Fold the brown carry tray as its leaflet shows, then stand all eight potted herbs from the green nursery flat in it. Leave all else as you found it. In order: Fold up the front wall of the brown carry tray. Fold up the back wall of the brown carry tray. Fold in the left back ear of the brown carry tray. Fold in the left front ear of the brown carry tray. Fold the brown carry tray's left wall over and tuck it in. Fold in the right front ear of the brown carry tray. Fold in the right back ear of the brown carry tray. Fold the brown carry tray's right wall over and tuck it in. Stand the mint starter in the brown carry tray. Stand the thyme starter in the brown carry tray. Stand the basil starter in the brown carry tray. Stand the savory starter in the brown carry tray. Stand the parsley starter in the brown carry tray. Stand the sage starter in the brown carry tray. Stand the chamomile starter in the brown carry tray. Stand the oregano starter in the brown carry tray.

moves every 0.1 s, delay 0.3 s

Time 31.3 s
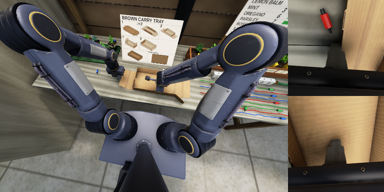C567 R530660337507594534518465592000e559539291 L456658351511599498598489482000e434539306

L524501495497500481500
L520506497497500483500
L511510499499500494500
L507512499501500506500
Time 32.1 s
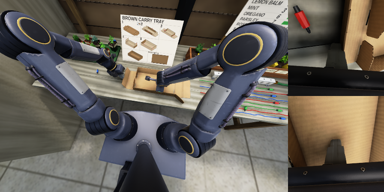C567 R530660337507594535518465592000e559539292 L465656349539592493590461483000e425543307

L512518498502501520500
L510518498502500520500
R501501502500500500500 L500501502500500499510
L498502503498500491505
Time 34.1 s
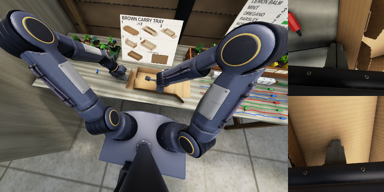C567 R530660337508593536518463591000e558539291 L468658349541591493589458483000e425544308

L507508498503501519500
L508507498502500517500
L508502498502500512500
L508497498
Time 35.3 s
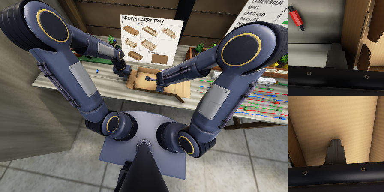C567 R531660337508593536517463591000e558539291 L469655349515599497597485482000e441537305

hold
hold
L493507500499500501530
L480511503500500503500
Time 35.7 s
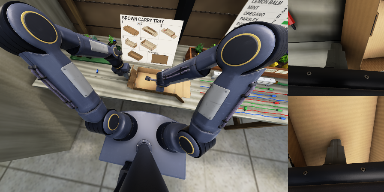C567 R530660337508593536517463591000e558539291 L472651348527596496595472482000e435537303

L475512504501500507500
L478510504502500509500
L489511502501500510500
L500513500501500508500
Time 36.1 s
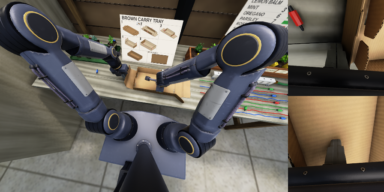C567 R530660337508593536518463591000e557539291 L466654349524597496595475482004e434538304

L506511499501500505500
L507507497500500501500
L508502496499500495500
L511499495498500489500
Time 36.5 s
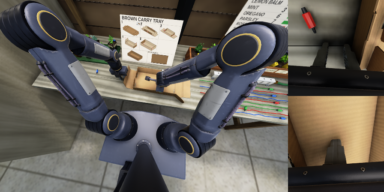C567 R530660337508593536518463591000e557539291 L463659350512599498598488482030e439539308

L513496495497500484500
L515494493496501482500
L518494492496501481500
L520495491496501480500
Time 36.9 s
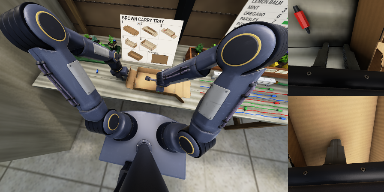C567 R530660337508593536517463591000e558539291 L466659349522598497596478483028e436539308

L519495494496500480500
R499514500498500501500 L519495495497500481500
L518494495497500482500
L516493495497500483500
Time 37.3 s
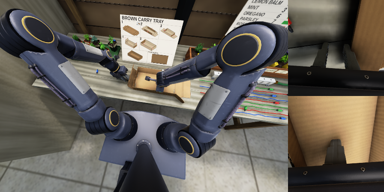C567 R530660337508593536517463591000e558539291 L472657346547588491586452484030e426543307

L512490496498501488500
L509486496
L509485497500500498500
L511487496499500499500
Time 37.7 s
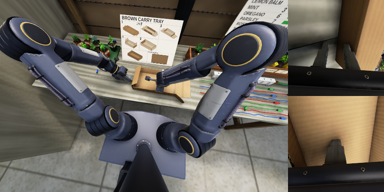C567 R530660337508593536518463591000e558539291 L478654345567573488572432487030e419548310

L514489497493500500500
L516492498486500501500
L516497499482500502500
L514501500483501504500
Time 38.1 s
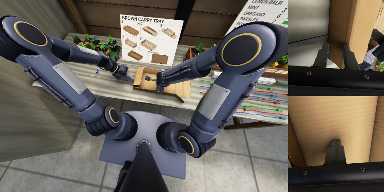C567 R530660337508593536518463591000e558539291 L481649343568572486571430488029e419546307

L508503500488502509500
L502503501493503515500
L500503501496505518500
L500505501497505518500
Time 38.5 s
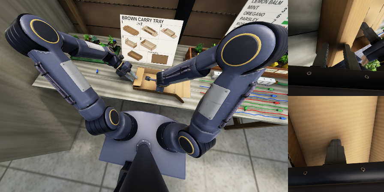C567 R530660337508593536518463591000e558539291 L486647343565570469574433503030e424548313

L500507500498506518500
L500508500497506519500
L501508500497506519500
L502509499497507518500
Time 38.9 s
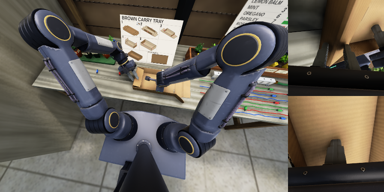C567 R530660337508593536518463591000e558539291 L486648343544581461588453501030e433546316

L501509499497508518500
L501509499497508517500
L502509499497508517500
L502509498496508516500
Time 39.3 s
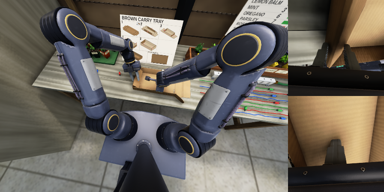C567 R530660337508593536518463591000e558539291 L487651343517587454597477493031e444547320

L502508499494506511500
L501507499492502505500
hold
L501504500498500499500
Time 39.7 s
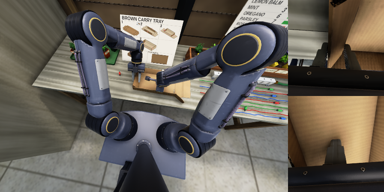C567 R530660337508593536518463591000e558539291 L487654342491586449598500482032e457550325

hold
hold
L500501500500499500490
L499501500500499500490
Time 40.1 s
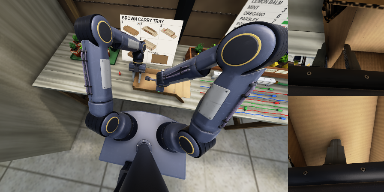C567 R530660337508593536518463591000e558539291 L487655342489582444598501481031e460554328

L496500501499500500490
L494500501
L496499501498500500490
L496498501498500501490
L498498501497500501490
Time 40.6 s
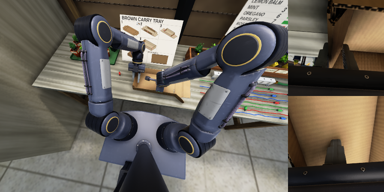C567 R530660337508593536518463591000e558539291 L486655342489581443598500481024e459554329

L498497501497500502491
L499497500498500502492
L500497500500500501492
L500497500500500501493
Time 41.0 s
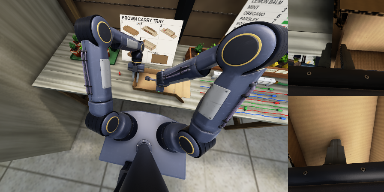C567 R530660337508593536518463591000e558539291 L485655342489579440598499482016e459555329

L501497500500500501494
L502497500500500501494
L502497500500500501495
L502497500500500500495
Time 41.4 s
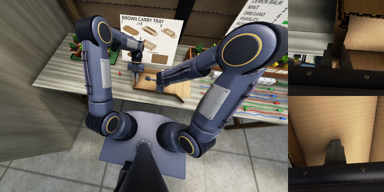C567 R530660337508593536518463591000e558539291 L484655342489579440598500482010e459556330

hold
L503500500498500501497
L503505500496500501500
L503509499493500501500
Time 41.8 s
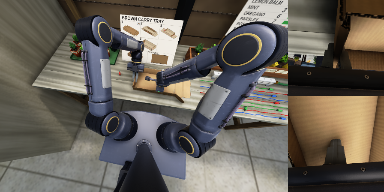C567 R530660337508593536518463591000e558539291 L484655342489579440598500482009e459556330

L503512499490500502500
L502513498488500502506
L502514497489500502506
L502514496486500502500
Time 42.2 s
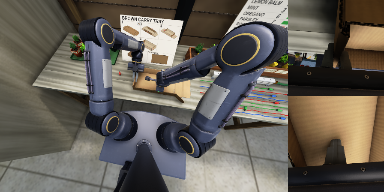C567 R530660338508593536518463591000e558539292 L484655343487575435598500481009e460558332

L502514496484499503500
L502514496484499503506
hold
R500501502500500500500 L500501502500500500500
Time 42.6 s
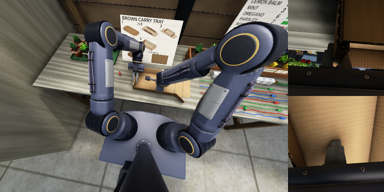C567 R530660338508593537518462591000e557539293 L484655343486571431598501481010e461562335

hold
hold
R501503500
hold
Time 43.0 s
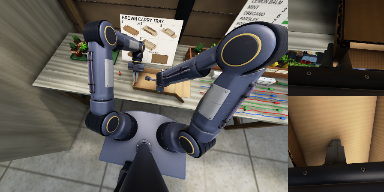C567 R530659337508592537518462591000e557538290 L484655343486572432598501481010e461561333

hold
L502501498494499501517
L503501497493498501500
L503500497495498500500
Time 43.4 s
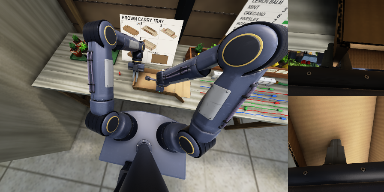C567 R530659337508593537518462591000e558538290 L484655343486572432598501481009e461561333

R500502499 L502496497499499499500
R500494499 L502486497502499499500
R501485499499501500500 L501476498506499499500
R506475499499507502500 L500469499511500498500
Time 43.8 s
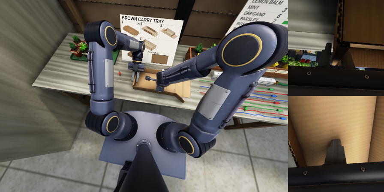C567 R530659337508593537517462591000e558538290 L485654342487571431598500482026e461561333

R511470497498515504500 L501469500514500498500
R515472491497518504500 L510481500513500498500
R517476485497518504500 L519495500511500498500
R519485479497518504500 L524501501510500498500
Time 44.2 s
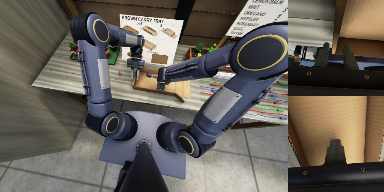C567 R532652337509593535525464590000e562536285 L485644342489579440598500482026e458552326

R521492474497518504500 L524502501511500498500
R520498471497518504500 L523502501511500498500
R520499471497518504500 L524503500511500498500
R520500470497519504500 L523505500511500498500
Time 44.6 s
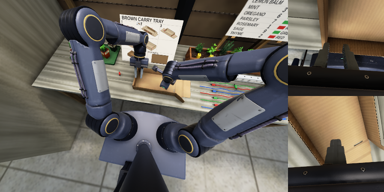C567 R540643329511595527553471580000e571532272 L494642343492589456598500482026e458545318

R520500471497518504500 L520508501511500498500
R520499471497518504500 L519512501511500498500
R520499471497518504500 L518514500511500498500
R520499470497518504500 L514517500511500498500
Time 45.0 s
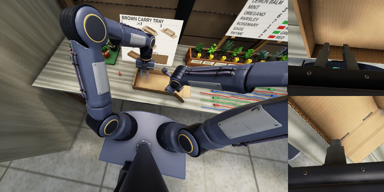C567 R547643318512597521572477566000e575530264 L502643343494595469598500482026e461543316

R518501472497518504500 L510519499510500498500
R511510483497518504500 L508521499510500498500
R504519494496518503500 L507522500510500498500
R500524499496518503500 L503521500508500498500
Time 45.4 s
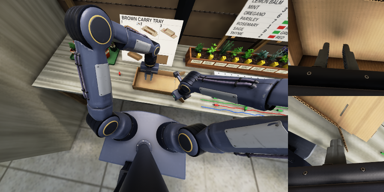C567 R556642306510598514588484545000e579530252 L509650344497599484598500482026e465542314

R499524500497518504500 L500518499505500499500
R499524499498518504500 L499513498
R499523499498517504500 L500511499
R499515499499510503500 L500512499
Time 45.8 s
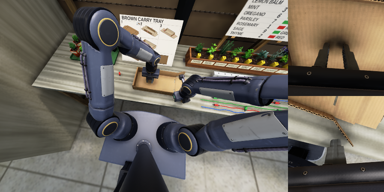C567 R558652303507600506598492518000e578530260 L512660344499600497598500482026e471543313

R500505500
R500500500500500500500
hold
R501500501500501500500
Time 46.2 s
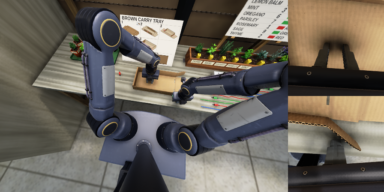C567 R558658303504600503600496502000e577532269 L512660344499600498598500482026e471543314

R509501506499508501500
R518503512498514503500
R522503520498514503500
R520501527498512503500
R511500533
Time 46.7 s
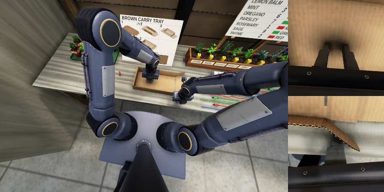C567 R559659304504600503600497497000e578532270 L512660344500600498598500482026e471543314

R501499536
R489499534
R479500529
R471500520500501500500
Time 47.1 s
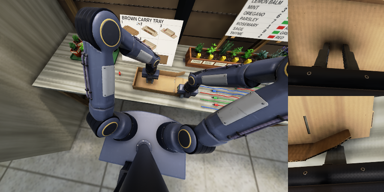C567 R567659317499600499598501481000e581536277 L512660344499600498598500482026e471543314

R467499510
R467499501
R471500492
R478500488
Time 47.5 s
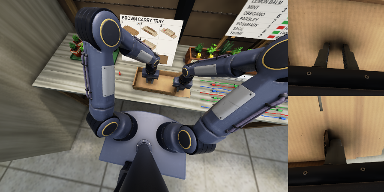C567 R560659327500600499598500480000e578538284 L512660344499600498598500482026e471543314

R485500488
R492500491
R496499495
hold
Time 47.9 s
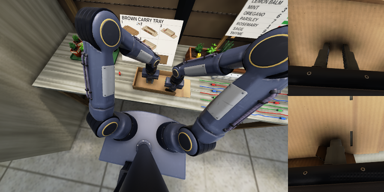C567 R547659324500600499598500480000e571537286 L512660344499600498598500482026e471543314

hold
R507493506
R514486512
R520479514
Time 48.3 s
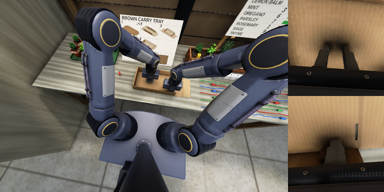C567 R545659323500600500598500480000e570537285 L512660344499600498598500482026e471543314

R523475511
R522474506
R519476506
R517484520
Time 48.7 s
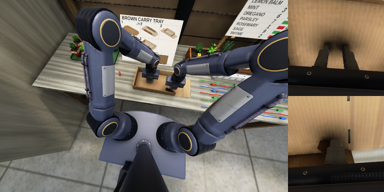C567 R550654327499600499598500480000e574536282 L512660344499600498598500482026e471543314

R515493538
R515498548
R515499550
R515498550
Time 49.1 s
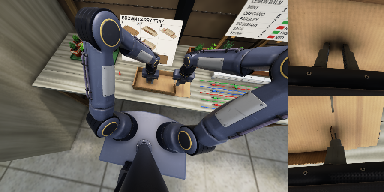C567 R559644332499600500598501480000e578535276 L512660345499600498598500482026e471543314

R515499548
R513507543
R510519534
R506533520
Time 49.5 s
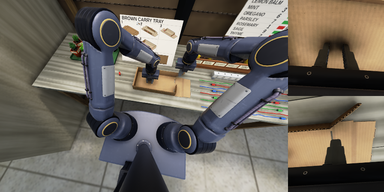C567 R566643355499600499598501480000e578544292 L512660344499600498598500482026e471543314

R504542506
R509531491
R515514482
R515503473 L500512498
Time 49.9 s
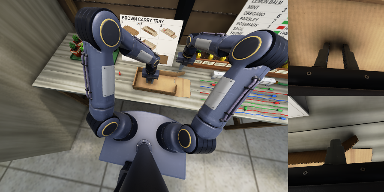C567 R570651366499600499598501480000e578551301 L512660344499600498598500482026e471543314

R508500467
R498499464
R488499466
R477499472
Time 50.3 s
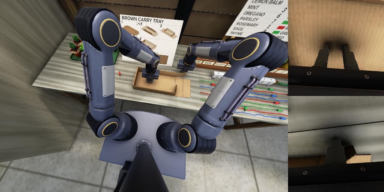C567 R575660358499600499598501480000e582549298 L512660344499600498598500482026e471543314

R469499480
R465500492e487496502
R465500503e486501508
R470500512e486504513
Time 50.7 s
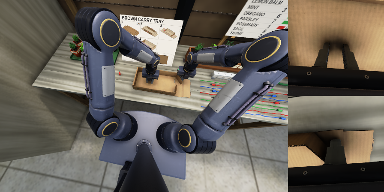C567 R570659346499600500598501480000e580545293 L512660344499600498598500482026e471543314

R476500517e487507514
R484500519e491508513
R490500517e494507511
R495499512e497505507
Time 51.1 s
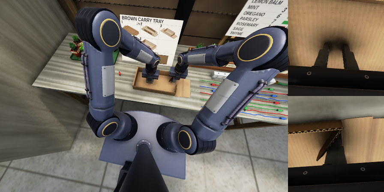C567 R556660346500600499598500480000e574545295 L512660344499600498598500482026e471543314

R498499506
R500500503
hold
hold
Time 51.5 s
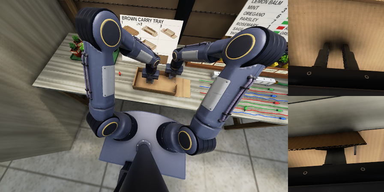C567 R551660353500600499598500480000e571547300 L512660344500600498598500482026e471543314

R503493492
R508486483
R514479479
R518475481
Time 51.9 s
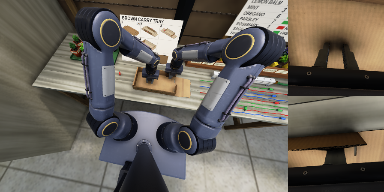C567 R551660354499600499598500480000e571548300 L512660344499600498598500482026e471543314

R518473487
R518475490
R526485483
R537494473
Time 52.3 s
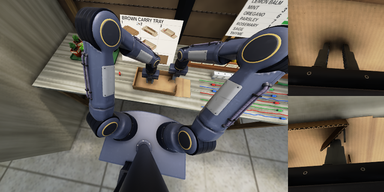C567 R557651346499600500598501480000e575541290 L512660344500600498598500482026e471543314

R541500469
R541502469
R542507474
R543516480
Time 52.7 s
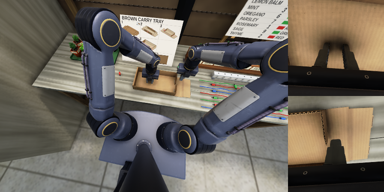C567 R570645337499600500598501480000e582536276 L512660344499600498598500482026e471543314

R533529489
R521537495
R510526498
R503511499500500499500
